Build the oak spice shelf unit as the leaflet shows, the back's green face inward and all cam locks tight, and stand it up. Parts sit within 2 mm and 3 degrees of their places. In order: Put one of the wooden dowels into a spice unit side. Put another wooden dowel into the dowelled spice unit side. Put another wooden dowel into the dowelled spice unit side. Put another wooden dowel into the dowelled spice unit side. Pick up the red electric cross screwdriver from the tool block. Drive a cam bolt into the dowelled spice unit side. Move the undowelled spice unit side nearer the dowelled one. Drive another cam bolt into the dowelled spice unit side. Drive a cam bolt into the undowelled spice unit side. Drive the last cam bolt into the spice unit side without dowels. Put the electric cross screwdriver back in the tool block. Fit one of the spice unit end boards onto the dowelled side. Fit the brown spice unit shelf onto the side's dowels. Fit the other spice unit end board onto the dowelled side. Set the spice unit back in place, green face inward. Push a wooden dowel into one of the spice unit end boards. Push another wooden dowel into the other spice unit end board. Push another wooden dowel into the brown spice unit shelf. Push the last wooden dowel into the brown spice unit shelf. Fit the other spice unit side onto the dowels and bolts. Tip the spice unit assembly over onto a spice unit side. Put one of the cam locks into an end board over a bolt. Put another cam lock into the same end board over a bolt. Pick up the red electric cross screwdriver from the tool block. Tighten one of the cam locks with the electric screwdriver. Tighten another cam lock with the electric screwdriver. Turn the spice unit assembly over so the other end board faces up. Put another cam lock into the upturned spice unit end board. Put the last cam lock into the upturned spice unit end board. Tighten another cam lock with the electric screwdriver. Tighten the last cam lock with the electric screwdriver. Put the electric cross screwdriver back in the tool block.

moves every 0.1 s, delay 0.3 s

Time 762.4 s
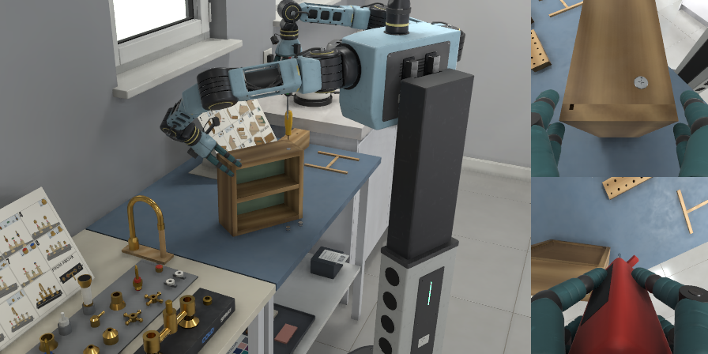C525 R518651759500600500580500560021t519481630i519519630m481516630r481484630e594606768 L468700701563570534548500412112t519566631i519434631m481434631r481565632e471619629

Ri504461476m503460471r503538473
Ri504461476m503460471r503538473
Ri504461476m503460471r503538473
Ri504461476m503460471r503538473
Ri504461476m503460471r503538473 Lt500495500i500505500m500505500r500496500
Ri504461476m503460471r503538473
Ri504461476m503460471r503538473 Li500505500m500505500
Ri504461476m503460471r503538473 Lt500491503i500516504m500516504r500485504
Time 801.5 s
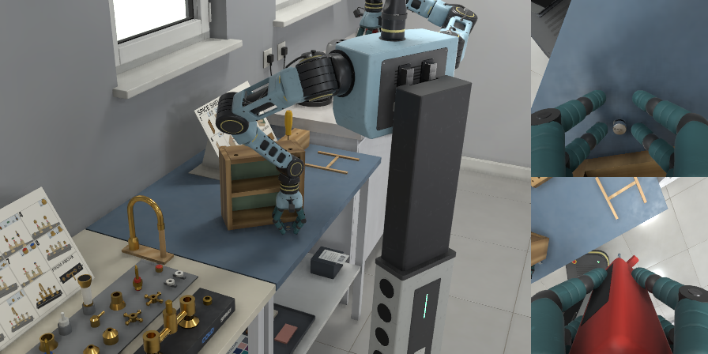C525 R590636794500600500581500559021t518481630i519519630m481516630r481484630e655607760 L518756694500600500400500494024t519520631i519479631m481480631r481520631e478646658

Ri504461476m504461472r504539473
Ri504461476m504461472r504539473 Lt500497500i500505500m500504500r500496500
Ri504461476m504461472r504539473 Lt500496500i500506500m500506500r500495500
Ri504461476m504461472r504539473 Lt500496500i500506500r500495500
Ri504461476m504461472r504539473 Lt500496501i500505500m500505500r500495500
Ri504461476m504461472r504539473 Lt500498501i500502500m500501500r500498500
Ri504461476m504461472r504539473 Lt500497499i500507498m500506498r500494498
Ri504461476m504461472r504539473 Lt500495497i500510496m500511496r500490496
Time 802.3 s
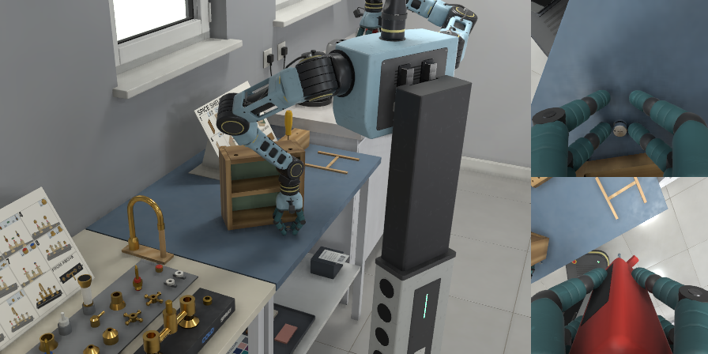C525 R590636794500600500581500559021t518481630i519519630m481516630r481484630e655607761 L518757694500600500400500494016t519516631i519484631m481485631r481516631e479646658

Ri504461476m504461472r504539473 L500493498t500495497i500510496e497499495
Ri504461476m504461472r504539473 L500484498t500495498i500508497m500511496r500490496e493497490
Ri504461476m504461472r504539473 L500469499500499500500e487489487
Ri504461476m504461472r504539473 L500455501500498500500t500498500i500502499
Ri504461476m504461472r504539473 L501443503500495500500t500502501i500497501m500505498r500495498
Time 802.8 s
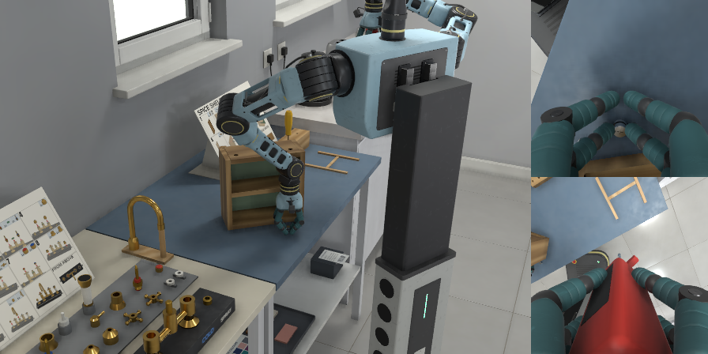C525 R590636794500600500581500559021t518481630i519519630m481516630r481484630e655607761 L518756694500600500400500494000t519510629i519494629m481488631r481513631e478646658

Ri504461476m504461472r504539473 L501434505500493500500
Ri504461476m504461472r504539473 L502430506500492500500t500501500i500499500m500506498r500494498
Ri504461476m504461472r504539473 L502428506500492500500t500497499i500504498m500510496r500489496
Ri504461476m504461472r504539473 L502428505500492500500e488466494
Ri504461476m504461472r504539473 L502428505499492500500
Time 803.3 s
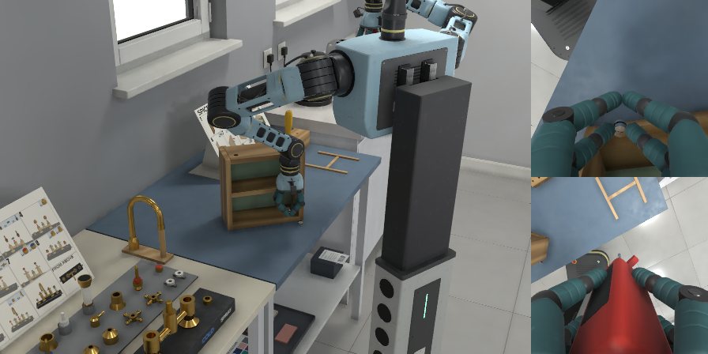C525 R590636794500600500581500559021t518481630i519519630m481516630r481484630e655607761 L518737695500600501401500489000t519510630i519494629m481488631r481514631e472638653

Ri504461476m504461472r504539473 L502428505499492500500t499500500i500501500m500508497r500492497
Ri504461476m504461472r504539473 L502429506499492500500t500502501i500498502m500505499r500495499
Ri504461476m504461472r504539473 L502434508499492500500
Ri504461476m504461472r504539473 L502443512499492500500t500502501i500493502m500501500r500499500
Ri504461476m504461472r504539473 L503458522499493500500t500502501i500494502m500501500r500498500e503481516
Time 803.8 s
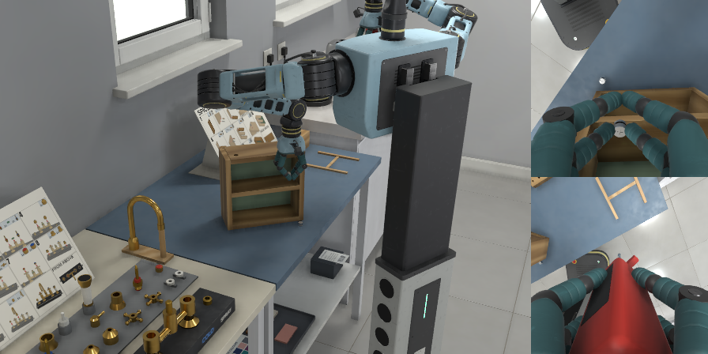C525 R590636794500600500581500559021t518481630i519519630m481516630r481484630e655606761 L519707698500600501403500477000t519509629i519495628m481488631r481513631e466625649

Ri504461476m504461472r504539473 L503473533500493500500e509487527
Ri504461476m504461472r504539473 L504487536500494500500r500497500
Ri504461476m504461472r504539473 L503497533m500502499r500496499
Ri504461476m504461472r504539473 L502504522500497500500
Ri504461476m504461472r504539473 L501511511r500496499
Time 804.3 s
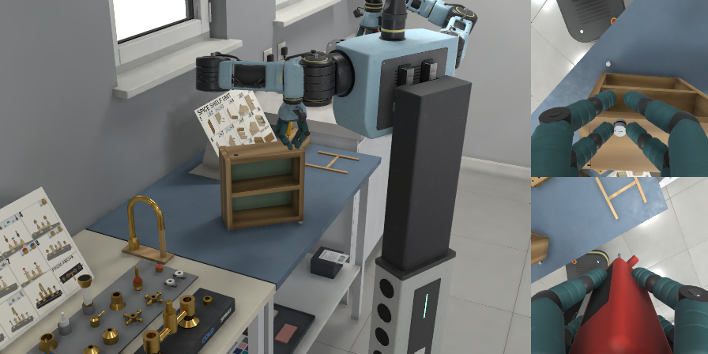C525 R590636794500600500581500559021t518481630i519519630m481516630r481484630e655607761 L520685705500600500406500467007t519512631i519489631m481487632r481514632e466615653

Ri504461476m504461472r504539473 L500514503m500503499
Ri504461476m504461472r504539473 L500515499r500496499
Ri504461476m504461472r504539473 L500511498m500504498r500496498
Ri504461476m504461473r504539473
Ri504461476m504461473r504539473 Lm500505498r500496498
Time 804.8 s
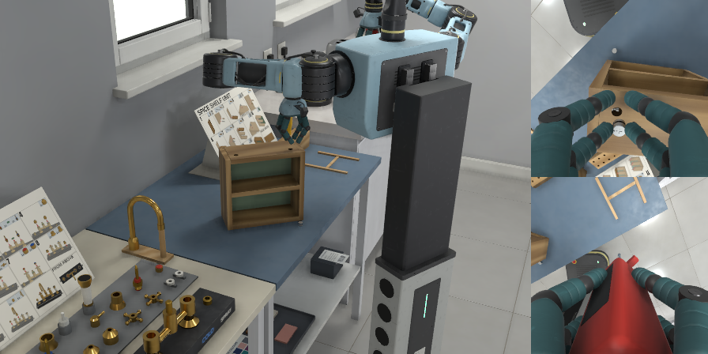C525 R590636794500600500581500559021t518481630i519519630m481516630r481484630e654607761 L521687715500600499407499462008t519512631i519488631m481486632r481513632e470617660

Ri504461476m504461472r504539473 Lr500495498
Ri504461476m504461472r504539473 L500500498
Ri504461476m504461472r504539473 Lm500505498
Ri504461476m504461473r504539473 L500501498m500506498
Ri504461476m504461473r504539473 L501505499
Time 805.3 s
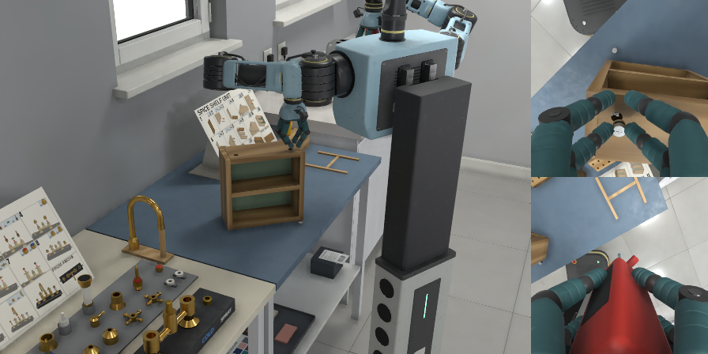C525 R590636794500600500581500559021t518481630i519519630m481516630r481484630e654607761 L521690715500600500407500462008t519512631i519488631m481486631r481513631e470618661

Ri504461476m504461473r504539473 L501508500
Ri504461476m504461472r504539473 L501510501m500506498
Ri504461476m504461472r504539473 L500509501501500500500m500507498r500494498
Ri504461476m504461473r504539473 L500508500
Ri504461476m504461473r504539473 L500506498
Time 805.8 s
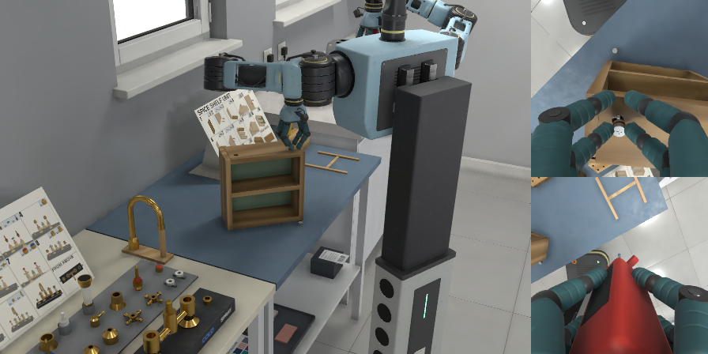C525 R590636794500600500581500559021t518481630i519519630m481516630r481484630e654607761 L521692716500600500407500462008t519512631i519488631m481487631r481513631e470619661

Ri504461476m504461473r504539473 L500504498m500507498
Ri504461475m504461472r504539472
Ri504461475m504461472r504539472
Ri504461476m504461473r504539473 Lm500508498r500493498
Ri504461476m504461473r504539473
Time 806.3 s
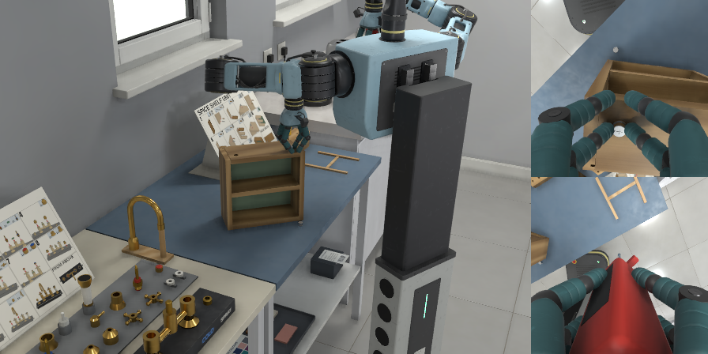C525 R590636794500600500581500559021t518481630i519519630m481516630r481484630e654607761 L521695716500600500407500462008t519512631i519488631m481487631r481513631e471620662

Ri504461476m504461473r504539473 Lt500504500i500496500m500504498r500497498
Ri504461475m504461472r504539472 Lt500509500i500491500m500498498r500503498
Ri504461475m504461472r504539472 Lm500496498r500504498
Ri504461476m504461473r504539473 Lm500495498r500505499
Ri504461476m504461473r504539473 Li500495500m500495499r500505500
Ri504461476m504461473r504539473 Lm500496501r500504501
Ri504461475m504461472r504539472 Li500495500
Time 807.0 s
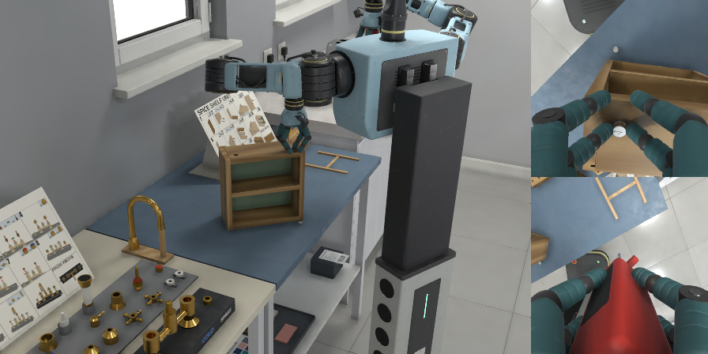C525 R590636794500600500581500559021t518481630i519519630m481516630r481484630e654607761 L521695716500600500407500462020t519519631i519483631m481485630r481515630e471621662

Ri504461475m504461472r504539472 Li500498500
Ri504461476m504461473r504539473 Li500498501m500499501
Ri504461476m504461473r504539473
Ri504461476m504461473r504539473
Ri504461475m504461472r504539472
Ri504461475m504461472r504539472 Li500497501
Ri504461476m504461473r504539473 L500498498
Ri504461476m504461473r504539473 L500492498
Ri504461476m504461473r504539473 L503488499i500497501
Ri504461475m504461472r504539472 L510489501i500500501
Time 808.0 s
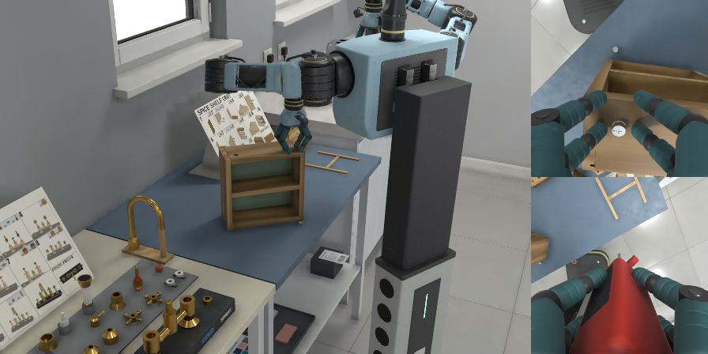C525 R590636794500600500581500559021t518481630i519519630m481516630r481484630e654607761 L521695716500600500407500462025t519521631i519480631m481480631r481520631e471620662

Ri504461475m504461472r504539472 L514494503i500501500
Ri504461476m504461473r504539473 L513500503i500502499
Ri504461476m504461473r504539473 L509504501
Ri504461476m504461473r504539473 L504506499
Ri504461475m504461472r504539472 L501507498
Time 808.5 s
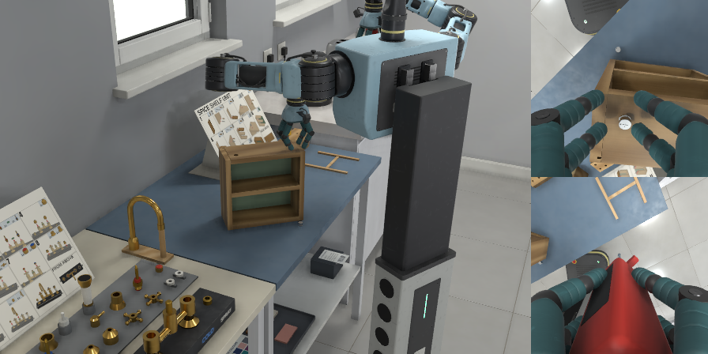C525 R590636794500600500581500559021t518481630i519519630m481516630r481484630e654607761 L524692717500600500407500462027t519521631i519478632m481480631r481520631e471619663

Ri504461475m504461472r504539472 L500507498
Ri504461476m504461473r504539473 L500506498e501501501
Ri504461476m504461473r504539473 Lr500501501e501500501
R500498498i504461476m504461473r504539473
Ri504461475m504461472r504539472
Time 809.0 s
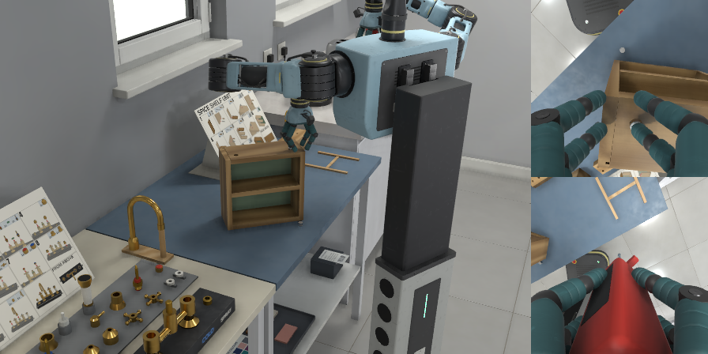C525 R590636794500600500581500559021t518481630i519519630m481516630r481484630e654607761 L526694718500600500407500462025t519521631i519480631m481480631r481520631e473621665

Ri504461475m504461472r504539472
Ri504461476m504461473r504539473
Ri504461476m504461473r504539473 Lt500499500
Ri504461476m504461473r504539473 L499494498t500498500i500504499m500505499r500495499
Ri504461475m504461472r504539472 L500485498t500494498i500510497m500511497r500490497
Ri504461475m504461472r504539472 L500468498t500500501i500500501m500499500r500501500
Ri504461476m504461473r504539473 L500454498500499500500t500501501i500497501m500497501r500503501
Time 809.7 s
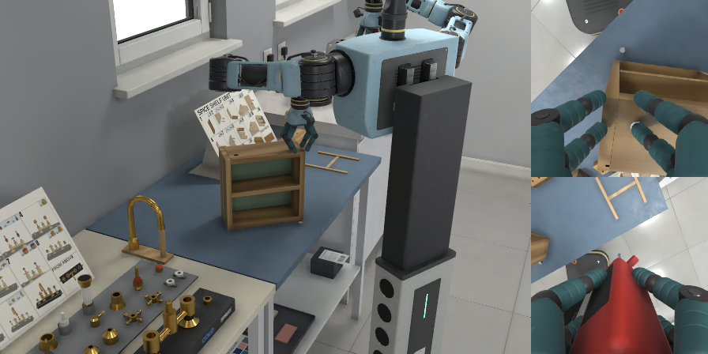C525 R590636794500600500581500559021t518481630i519519630m481516630r481484630e655606761 L526695718499600500407500462025t519521631i519480631m481480631r481520631e473621665

Ri504461476m504461473r504539473e498501501 L500441496500498500500e496472496
Ri504461476m504461473r504539473 L501433496500498500500t500501500e498469497
Ri504461475m504461472r504539472 L501429495500498500500e499466496
Ri504461475m504461472r504539472 L501428495500497500500m500499500
Ri504461476m504461473r504539473 L502435493
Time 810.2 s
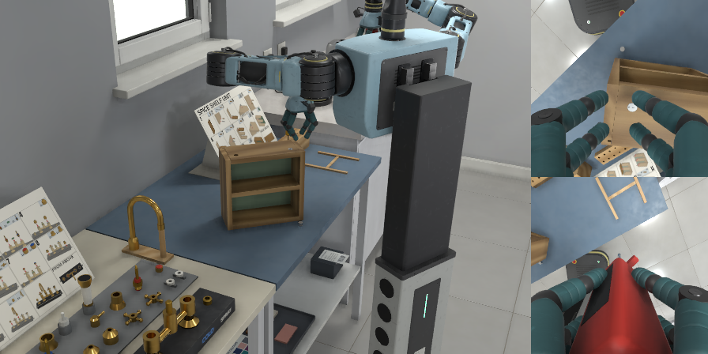C525 R590636794500600500581500559021t518481630i519519630m481516630r481484630e655607760 L526681718500600501408500461022t519519631i519481631m481481631r481519631e472615664

Ri504461476m504461473r504539473 L503444490500498500500
Ri504461476m504461473r504539473 L505460480500498500500
Ri504461475m504461472r504539472 L507476469500498500500
Ri504461475m504461472r504539472 L508497466500498500500
Ri504461476m504461473r504539473 L507514469500498500500
